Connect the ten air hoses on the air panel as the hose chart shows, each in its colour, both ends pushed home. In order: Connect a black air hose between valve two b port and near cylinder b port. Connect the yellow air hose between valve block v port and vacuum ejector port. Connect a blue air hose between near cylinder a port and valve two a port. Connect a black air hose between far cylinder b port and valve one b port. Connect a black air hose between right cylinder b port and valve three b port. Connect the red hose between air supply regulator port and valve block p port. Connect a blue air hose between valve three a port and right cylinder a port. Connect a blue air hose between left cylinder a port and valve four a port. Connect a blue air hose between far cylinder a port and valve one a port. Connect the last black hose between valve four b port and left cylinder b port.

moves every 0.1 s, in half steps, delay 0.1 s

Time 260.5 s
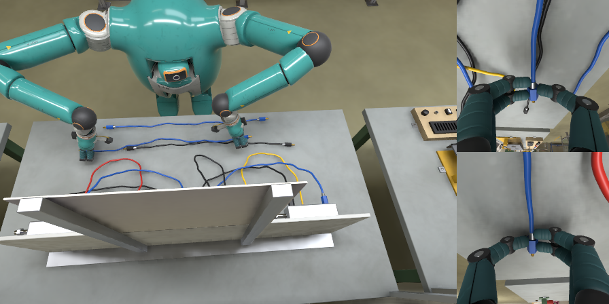C564 R372728361466594497508500400007t500486631i512509631m488512632e328647391 L521717372534594503492500600008t500514630i512490630m488488631e562626393

Rt500492500i500512500m500509499
Rt500490501i500513500m500510499
Rt500491501i500511501m500510500
Rt500497500i500508501m500504500
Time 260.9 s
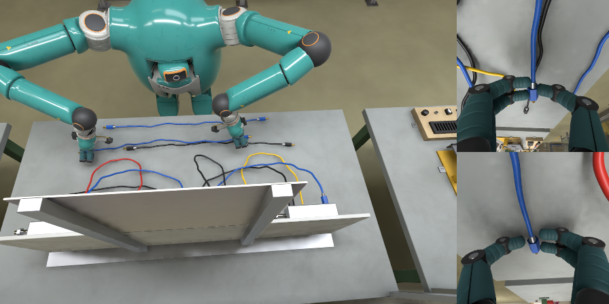C564 R372728361466594497508500400023t500479630i512518630m488520630e328647390 L521717372534594503492500600008t500514630i512490630m488488631e562626393

Ri500506501
Rm500499500
Ri500503501
hold
Ri500501502
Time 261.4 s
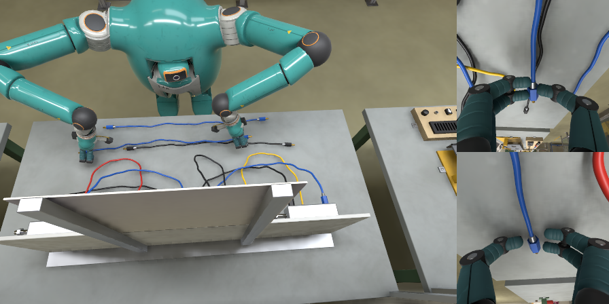C564 R372728361466594497508500400028t500477630i512524630m488521630e328647391 L521717372534594503492500600008t500514630i512490630m488488631e562626393

Ri500500502
hold
R498502500500498500500i500500501
R498502500500494500500i500499501
R496504499500488500500
R494504499500482502500
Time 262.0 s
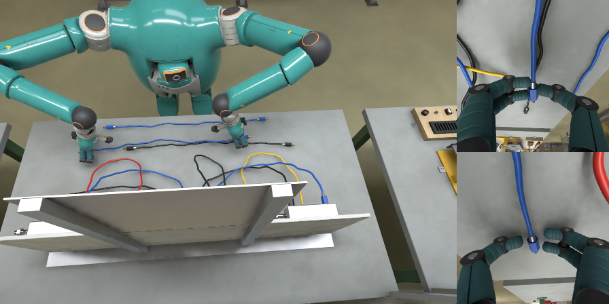C564 R372728360466594496511499401028t500477630i512523631m488521630e327647391 L521717372534594503492500600008t500514630i512490630m488488631e562626393

R494504499502484502500i500499501
R496504501502490500500
hold
hold
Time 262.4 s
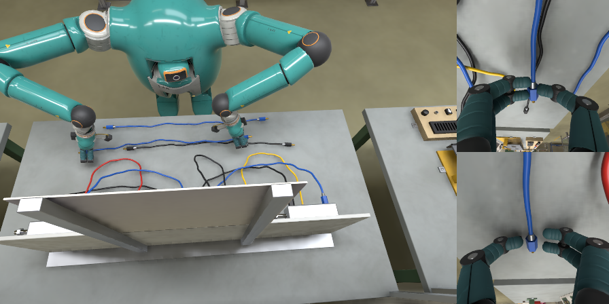C564 R371728360467594493521500402027t500477630i512522630m488521630e326647392 L521717372534594503492500600008t500514630i512490630m488488631e562626393

Rt500504500i500496501m500496500
Rt500505499i500495500m500495500
Ri500495500m500495500
Rt500503499i500495500m500495500
Rt500502500m500495500
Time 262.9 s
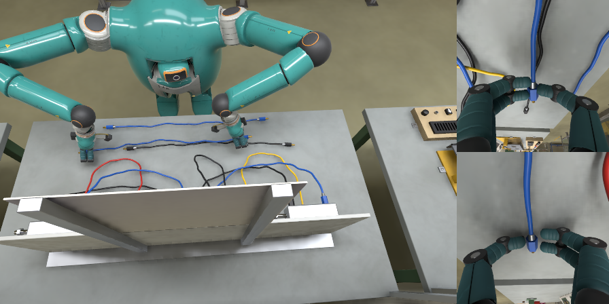C564 R371728360467594493521500402019t500481629i512518630m488517630e326647392 L521717372534594503492500600008t500514630i512490630m488488631e562626393

Rt500503500i500496501m500495500
Rt500503500i500496501m500495500
Rt500499500i500496501m500501500
Ri500496501m500501500
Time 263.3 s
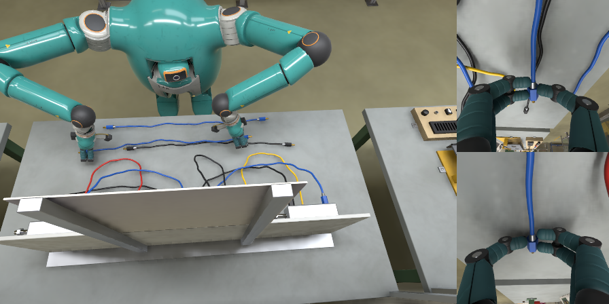C564 R371728360467594493521500402012t500484629i512513630m488513631e326647392 L521717372534594503492500600008t500514630i512490630m488488631e562626393

Ri500496501
Rt500504498i500499499m500496498
Rt500512494i500494496m500490495
Rt500518490i500489493m500485492
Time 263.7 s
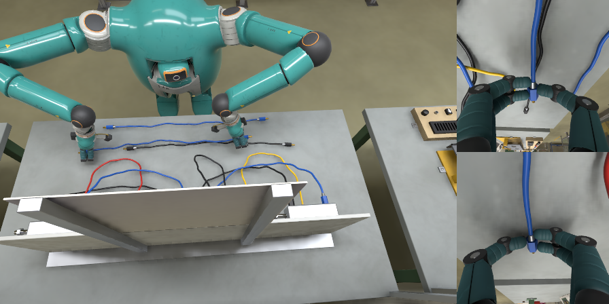C564 R371728360467594493521500402011t500483629i512509630m488513631e326647392 L521717372534594503492500600008t500514630i512490630m488488631e562626393

R500502500t500519488i500487492m500483490
hold
Rm500482490
Rt500519487i500487493
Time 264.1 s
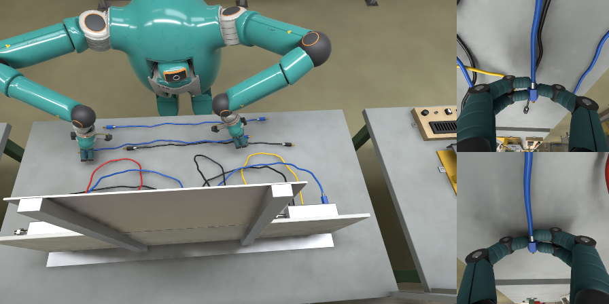C564 R371728360467594493521500402008t500485629i512508629m488513631e326647392 L521717372534594503492500600008t500514630i512490630m488488631e562626393

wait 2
R500494500 L497496496500504500500
R502480500500498500500 L495492493500508500500
R506458499500494500500t500518488m500482490 L492482489500514500500
R512440498500492500500t500515491i500490494m500485492 L490472488502520502500
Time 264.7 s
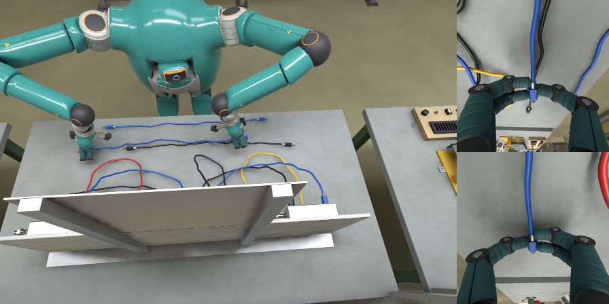C564 R371725360467594493522500402008t500485629i512508630m488513631e326646393 L520715371534594501496500600008t500514630i512490630m488488631e562626393

R521420490498484500500e501486504 L487458484502528502500e496474511
R526406487500476500500m500485492e507460503 L487448482500534502500e499472516
R526402485500472500500t500516490m500484492e511448502 L487442484500538502500e504472522
R529398482498472500500t500515490e513458502 L487438482502538502500
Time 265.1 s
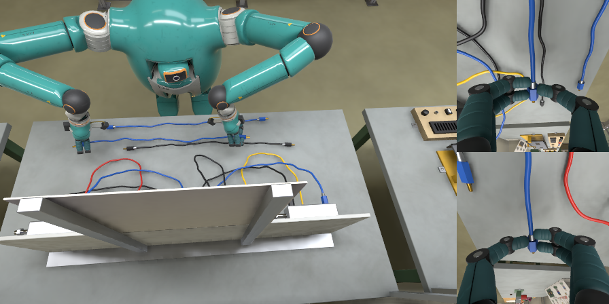C564 R376707358469594487536499407008t500485630i512508630m488513632e326640394 L517706367532595494519499598008t500514630i512490630m488488631e561621395

R533408482500472500500t500516490i500489494e515472493 L484440481502538502500
R537416479500472498500t500515490i500490494e520472488 L483442475502538502500
R546428475502472498500 L480448471502538502500
R557436469500472500500 L480450467502536502500
